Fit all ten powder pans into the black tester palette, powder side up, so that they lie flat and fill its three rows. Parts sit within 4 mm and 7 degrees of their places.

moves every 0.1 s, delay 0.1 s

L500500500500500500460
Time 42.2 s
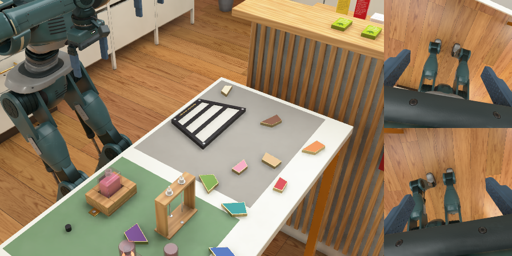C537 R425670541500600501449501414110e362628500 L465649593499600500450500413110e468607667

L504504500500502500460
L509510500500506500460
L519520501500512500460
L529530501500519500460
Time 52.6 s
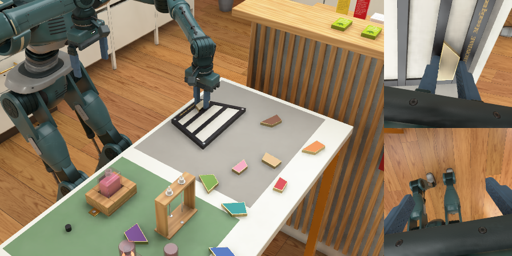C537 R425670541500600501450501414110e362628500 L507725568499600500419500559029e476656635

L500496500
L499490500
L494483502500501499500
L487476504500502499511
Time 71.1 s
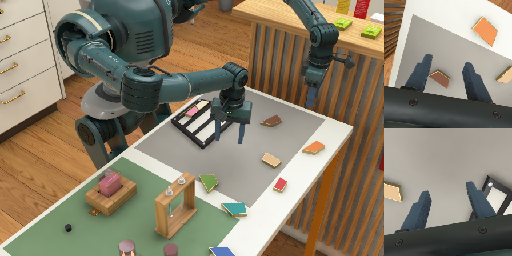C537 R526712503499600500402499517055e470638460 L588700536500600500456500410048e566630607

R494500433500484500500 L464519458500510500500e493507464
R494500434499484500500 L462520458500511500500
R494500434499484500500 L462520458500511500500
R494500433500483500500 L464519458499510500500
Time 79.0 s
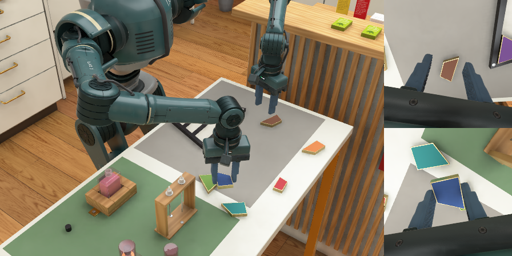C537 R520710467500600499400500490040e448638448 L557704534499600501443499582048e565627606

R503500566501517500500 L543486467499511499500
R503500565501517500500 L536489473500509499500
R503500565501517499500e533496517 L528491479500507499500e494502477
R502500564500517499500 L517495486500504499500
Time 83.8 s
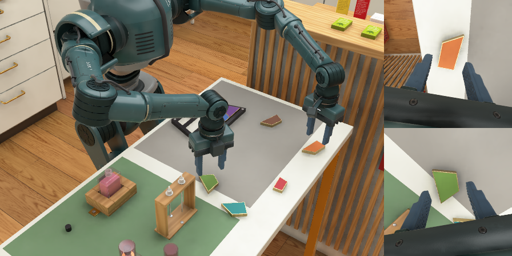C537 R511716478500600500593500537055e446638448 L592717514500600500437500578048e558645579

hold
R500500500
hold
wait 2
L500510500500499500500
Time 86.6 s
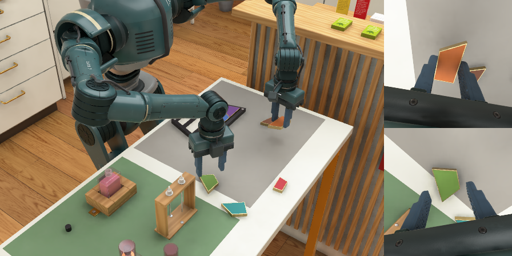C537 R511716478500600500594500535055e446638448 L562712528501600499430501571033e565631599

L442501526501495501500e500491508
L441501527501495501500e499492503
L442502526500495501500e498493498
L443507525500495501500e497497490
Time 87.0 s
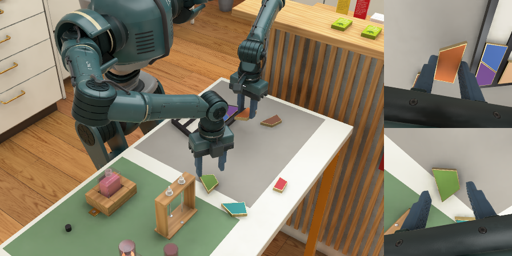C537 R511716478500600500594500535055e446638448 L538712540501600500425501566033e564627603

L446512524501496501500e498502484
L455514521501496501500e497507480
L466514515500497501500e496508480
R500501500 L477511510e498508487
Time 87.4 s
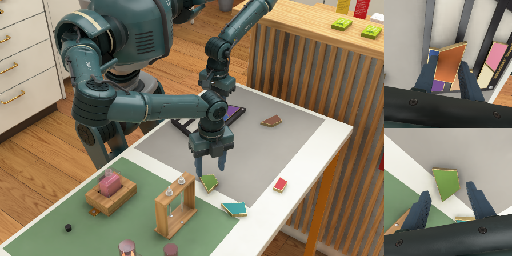C537 R511716478500600500594500535055e446638448 L516716549500600500421500561033e563628597

L488506506500499500500
L495502503
L498501501
hold
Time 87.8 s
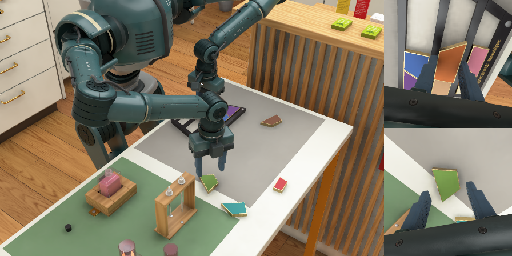C537 R511716478500600500594500535055e446638448 L509719553500600500419500559033e562630593

hold
L500503499
R500501500 L500506499
R500509500 L500507500
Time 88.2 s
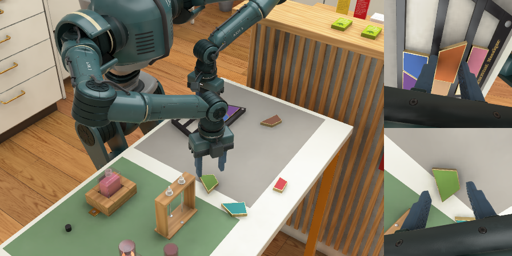C537 R511716478500600500594500535055e446638448 L509719552500600500419500559033e562630592

R500517499 L500507500
R500519499500501500500 L500507500
R501517500 L500506500
R500512501500500500500 L501504500
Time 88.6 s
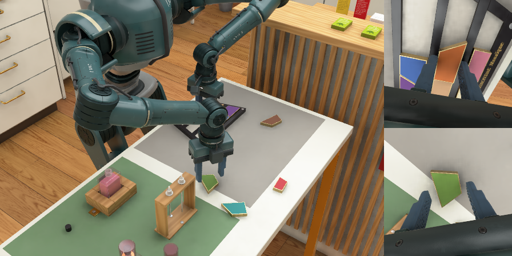C537 R511722477500600500594500535055e447641448 L509723553500600500420500559033e563633591

R500507500500500500477 L501503500500500500510
R500503500 L500501500500500500504
L500500500
hold
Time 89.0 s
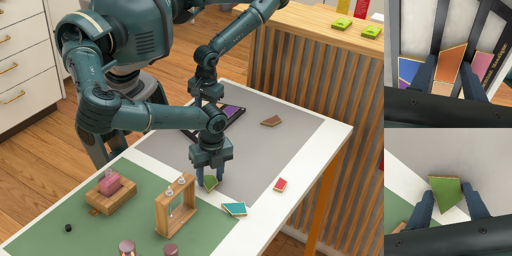C537 R512725477500600500594500534041e447643448 L509724553500600500419500559041e563634591

hold
R500496500 L500495500
R500491501500499500500e499492500 L501490501
R500481504500495500500 L510486505500502500500
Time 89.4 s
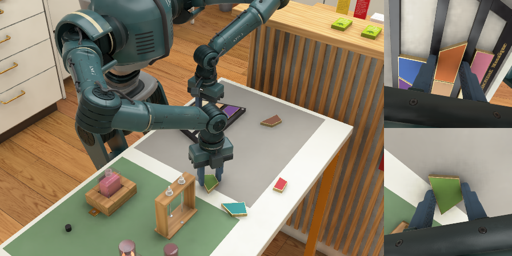C537 R511725478500600500594500534040e447643448 L509723553500600500419500559037e563633591

R500474509500489500500 L522483510500504500511
R499471518500478500500 L536478515500507500500e505478546
R498475527500468500500 L545475519500510499500
R498483533500461500500 L550474521500511499500
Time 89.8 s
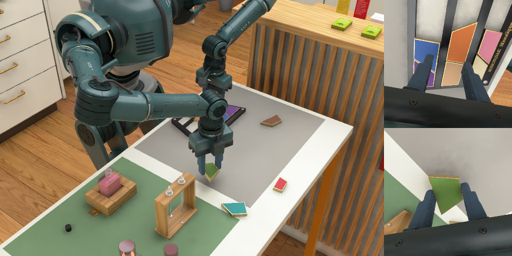C537 R511715482500600500586500550040e447637448 L518716556500600500423500564048e564627604

R498492535500458501500 L551474523501511500500
R498497535500457501500 L550473522501511500500
R497500535500458500500 L546475520500510500500
R497500535501458500500e521499510 L539479516500508500500
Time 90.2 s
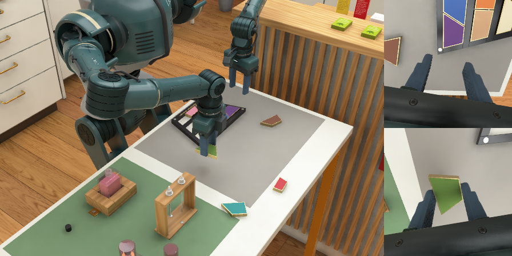C537 R510710496500600500542500591040e454635451 L539704566500600500434500576048e563622631

R498500535501458500500e522496512 L530484513501507499500
R498500535501458500500 L520490508501505499500e495498512
R497501535500458500500 L511495504
R497506535500458500500 L505497502
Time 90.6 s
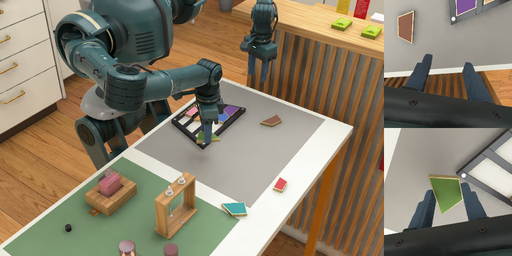C537 R509710511500600500481500598040e463634456 L552697571500600500443500582048e559623643

R497513532500461500500
R499515526501469500500
R499515520501476500500
R499511513500484500500
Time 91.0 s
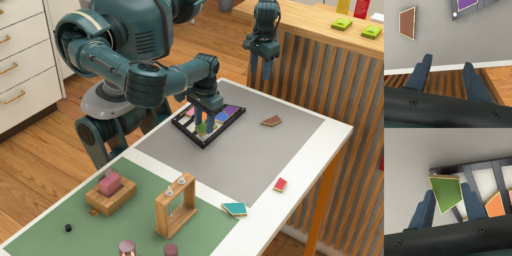C537 R508715525500600500431500573040e473637462 L554697572500600500443500582048e559623644

R499506507500491500500
R500503503
hold
hold
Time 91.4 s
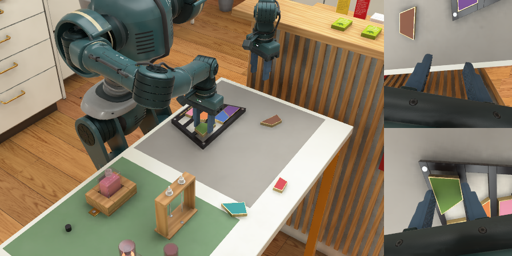C537 R508718529500600500420500560040e476639465 L553697572500600500443500582048e559623644

hold
R500503499500500499500
R501506499501499499500
R501507500
R501507500
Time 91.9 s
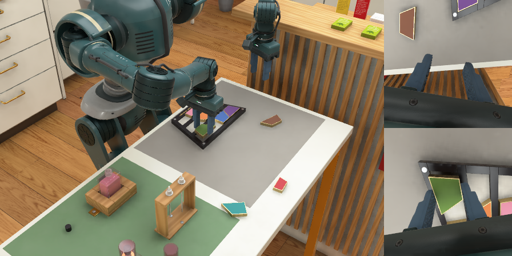C537 R508720529500600501420500560040e476640464 L553697572500600500443500582048e559623644

R500507500
R499506500
R499504500
R500503500500500500510
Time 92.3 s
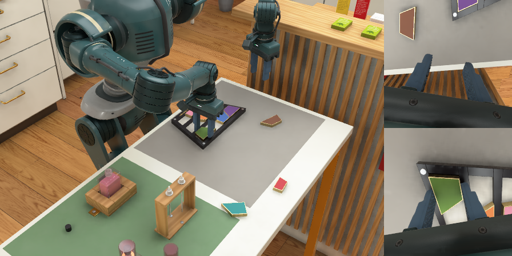C537 R508722529501600501420500560040e476642464 L553697572500600500443500582048e559623644

R500501499500500500504
hold
R500495500
R502490499 L501501499
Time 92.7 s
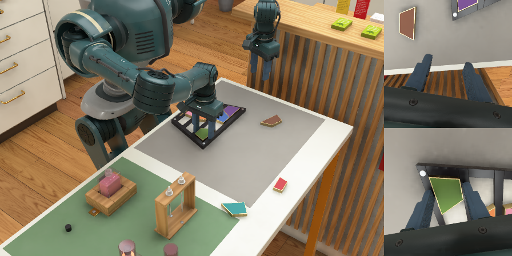C537 R508723528501600501420500560044e476642464 L553697572500600500443500582048e559623644

R510485490 L503505494
R519482479500499500497 L505510488
R531481467500498500500 L510517479
R541482458499498500500 L514525471
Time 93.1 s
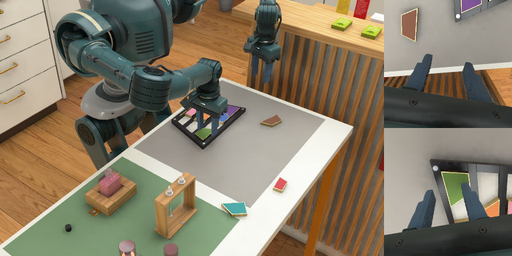C537 R512717524501600501420500559041e474639462 L555699569500600500443500582048e560623641

R546489453499497500500 L516530465
R548496451499497500500 L516531464e510510457
R548500450499497501500 L514526469
R548501451 L511520476
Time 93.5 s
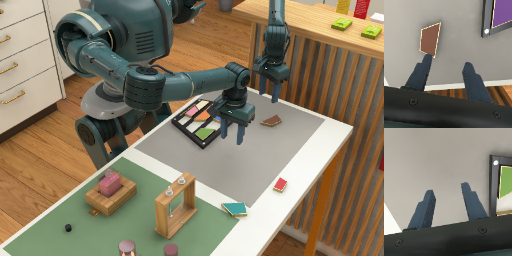C537 R531712505500600501417500556041e472638461 L561711556500600501443499582048e565626624

R548503451499497500500 L508513484
R545505454 L504507492499499500500
R538508461499498500500 L502502497
R531509469499498500500
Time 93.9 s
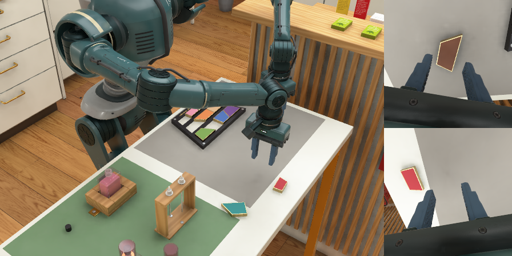C537 R551713484499600501415499553041e479643467 L564717548500600500442500582048e566630616

R521507479499498499500 L500500500
R512505488
R506503496
hold
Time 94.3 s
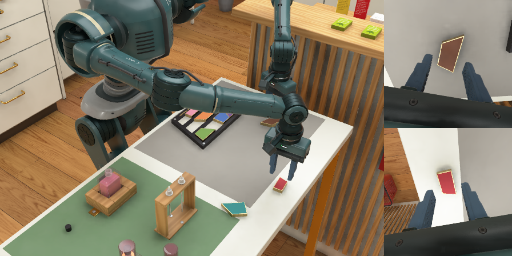C537 R560716474500600501414499552041e486648475 L564717548500600500442500581048e566630616

R501500500
hold
R500501500
R499509501
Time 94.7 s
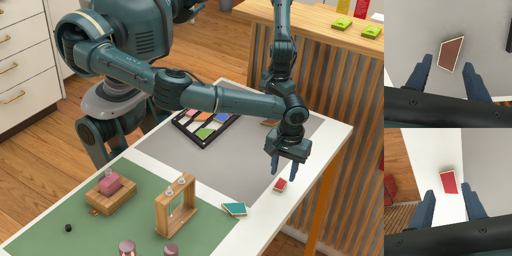C537 R561716474500600500414500551041e486648475 L564717548500600500442500581048e566630616

R499518501
R499520501
R499517501
R500511501
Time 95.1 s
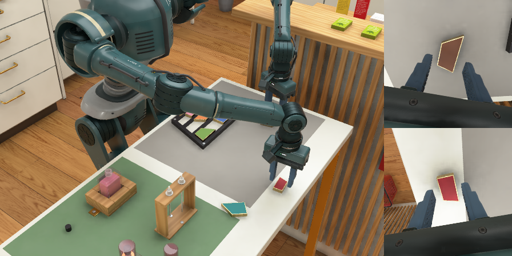C537 R560723475500600500414500552041e486651476 L564717548500600500442500581048e566630616

R500507500500500500477
R500504500
hold
hold
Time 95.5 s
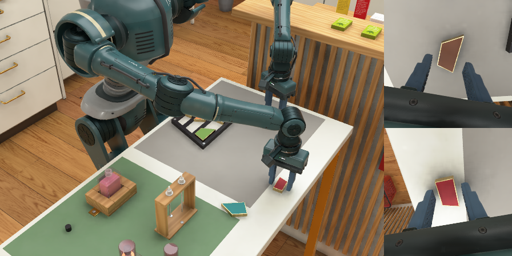C537 R560725475500600500414500552041e487653477 L564717548500600500442500581048e566630616

hold
hold
hold
hold
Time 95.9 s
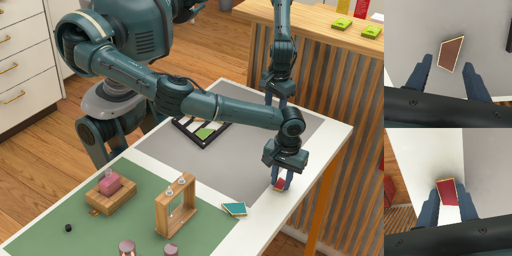C537 R560725475500600500414500552027e487653477 L564717548500600500442500581048e566630616

R500499500
R500496500
R499491500
R496482504500496500500
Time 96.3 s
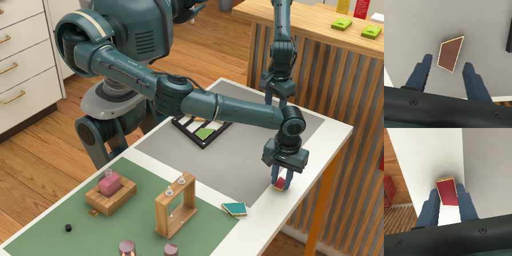C537 R560724475500600500414500551026e487653477 L564717548500600500442500581048e566630616

R492475509500489500500
R484472518500479500500
R475474527501469501500
R470483532501462501500e481480481
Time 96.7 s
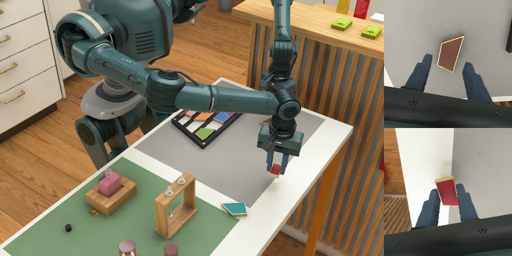C537 R555714480501600499405501531026e482646471 L564717548500600500442500581048e566630616

R468491535501458501500e484485485
R467497536500458501500
R467499536500458501500
R467500536501458501500
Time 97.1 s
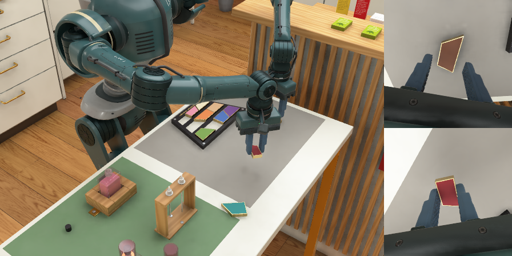C537 R542710495501600499404500471026e475640464 L564717548500600500442500581048e566630616

R467501536501458501500
R468501535500458501500
R468500535500458501500
R467499536500457501500
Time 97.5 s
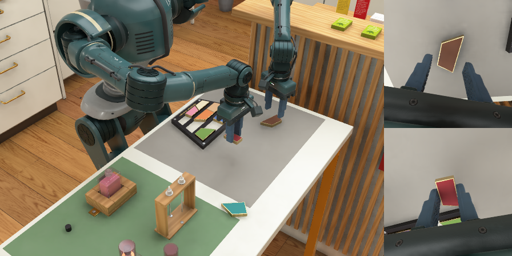C537 R528710510500600500440500420026e472639461 L564717548500600500442500581048e566630616

R467500535501458501500
R468500535501458501500
R468500536500458501500e510496508
R467500536500458500500e513495512
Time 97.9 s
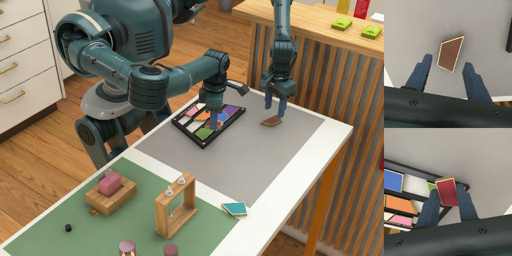C537 R514710525500600500498500400026e474639462 L564717548500600500442500581048e566630616

R467501536500458500500
R468507534501460501500
R471513531501463501500
R476515525500470500500
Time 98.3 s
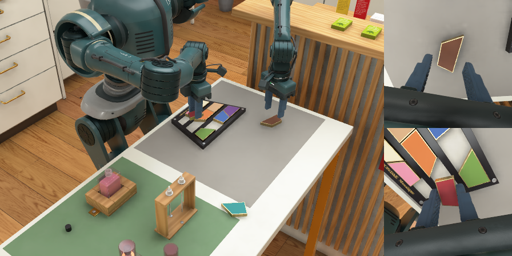C537 R500712540500600500556500417026e480638468 L564717548500600500442500581048e566630616

R482513520500477500500
R488510513500484500500
R494506507501491500500
R497503503
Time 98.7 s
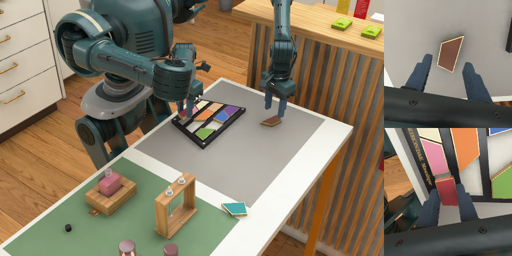C537 R493718548500600500579500439026e486642475 L564717548500600500442500581048e566630616

hold
hold
hold
R500504499500500499500
R500508499 L500501500
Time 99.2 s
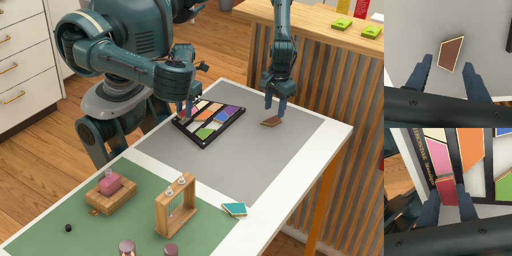C537 R492718548500600501580500440026e486642475 L564717548500600500442500581048e566630616

R499509500 L500509500
R500508500 L500517501
R500506500 L500519501500499500500
R500505500 L500516500
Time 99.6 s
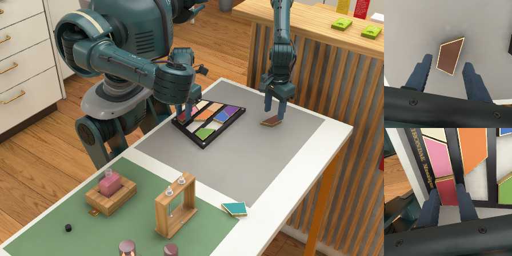C537 R492722548501600500580500440026e487644476 L564721548500600500442500582048e567632615

R500504500 L500512500
R500503500501500500510 L499507500500500500477
R500502500500500500504 L500503499
L500501499e499496496
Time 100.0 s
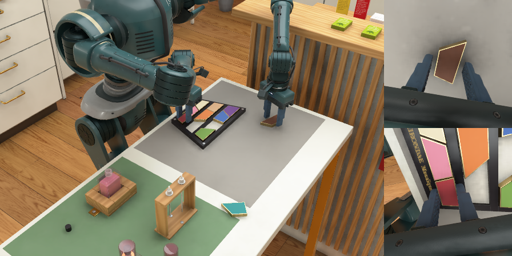C537 R493723548501600501580500440029e486645476 L564726549500600500441500581042e567635614

R500500500500500500500 Le499495497
hold
R500496500 L500496501500500500491
R500491499500501500500 L500492501
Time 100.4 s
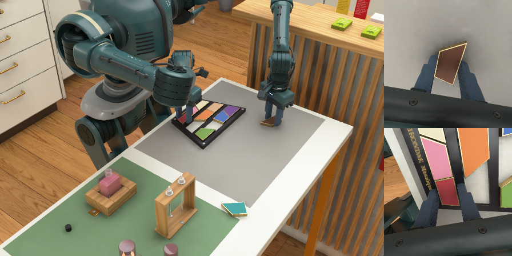C537 R493723548501600501580500440030e486646476 L564726548500600500441500581033e567634613

R503485493500508500500
R506481485500518500525
R509480476500529500500 L500500499
R512481469500537500500
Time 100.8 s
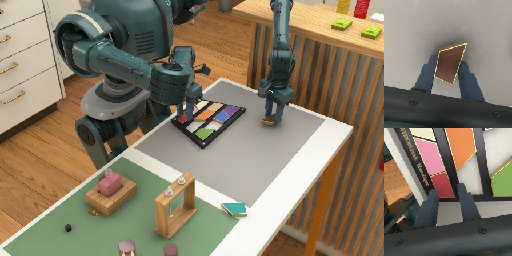C537 R494718545501600501572500430030e484642472 L564724549500600500441500581033e567633614

R513488466500541500500e475490477
R513495464499543500500
R513499463499544500500
R514501463500544500500 L500498500500501500500
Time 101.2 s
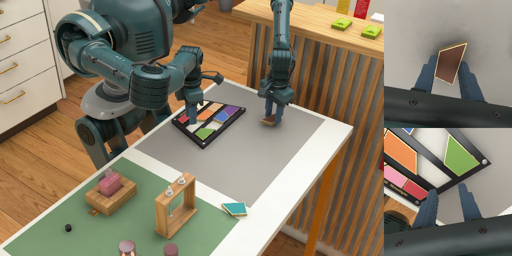C537 R499712531501600500520500402037e473638462 L564724548500600500441500581033e567633614

R514501463500544500500 L496487500500505500500
R513500464500544500500 L491476499500511500500
R513500463500545500500e479497488 L482472498500523500500
R514500463500544500500 L474475497501533500500
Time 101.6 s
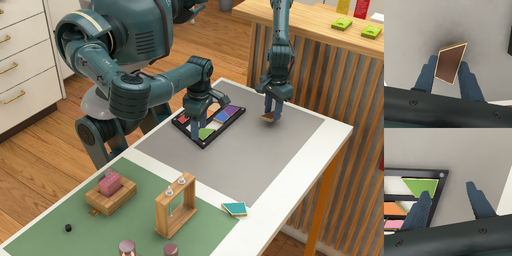C537 R505712515501600499455500410055e462640454 L562719548500600500448500585033e566630615

R514500463500544500500 L468483496501540499500
R513501464500544500500 L466493496501542500500
R514500463500544500500 L466498496500543500500e498497487
R514500463500545500500 L466500496500543500500e498497485
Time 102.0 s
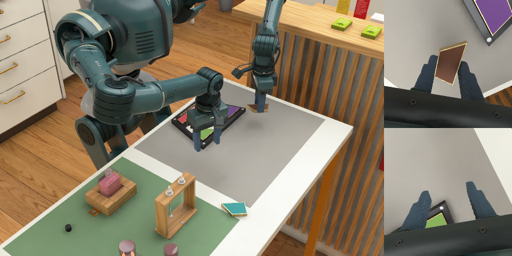C537 R510712499500600500410500456055e455640451 L550712547500600500500500600033e566627613

R514500463499545500500 L466500495500543500500e498498483
R514500463499544500500 L465500495501544501500e498499481
R514500463499544499500 L465501496500544501500e498501482
R514500463500544499500 L465500496500543500500e497500480
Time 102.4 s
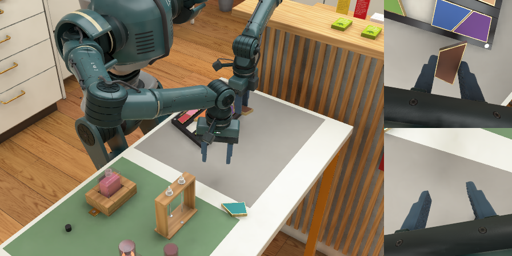C537 R517712483499600500402499521055e451640449 L535711545500600500561500580033e565626606

R514500463500544499500 L466500496500543500500e496500478
R514501462499545500500 L466500496500544500500e493500474
R513503465499543500500 L466500496500543500500e493500475
R513506466499541499500 L466501496500543500500e492503473
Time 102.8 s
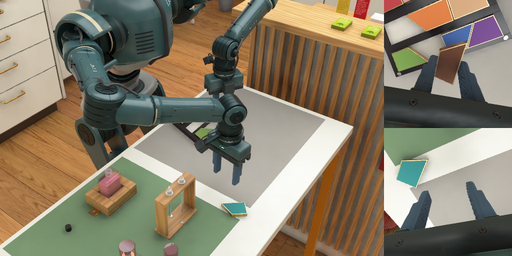C537 R522712467499600500436499577055e451641449 L521711543500600500596500526033e563626597

R511508470499536499500 L467507496501542500500e491505471
R508508477500528499500 L469512496500539501500e489506471
R505505486500517500500 L474514497500532501500e490509475
R504503491499510500500 L480514498500526500500
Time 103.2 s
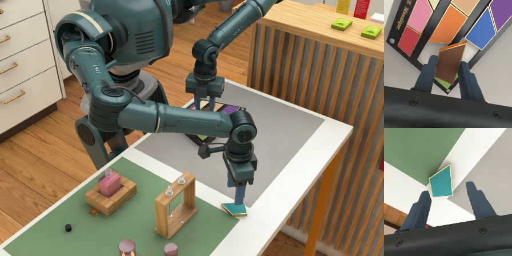C537 R527715454500600500484500599055e453643450 L507714541500600500594500466033e559627584

L488511498500517500500
R500500499500501500500 L493506499500509500500
L497502500
R500500500 L499501500500501500500
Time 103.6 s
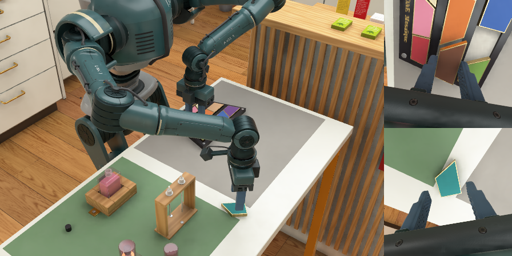C537 R528716452499600500493500600055e454644450 L500719540500600500581500441033e556630578

L500500500
hold
L500500500
L500503500
R500501500 L500506500501500501500
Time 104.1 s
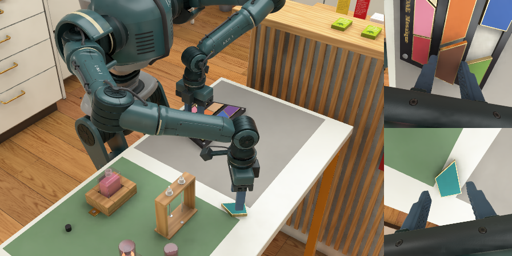C537 R528716452500600500493500600055e454644450 L500719541500600500580500440033e556631578

R500509500 L500508500
R500517500 L500508500
R500519500 L500507500
R500517500 L500505500
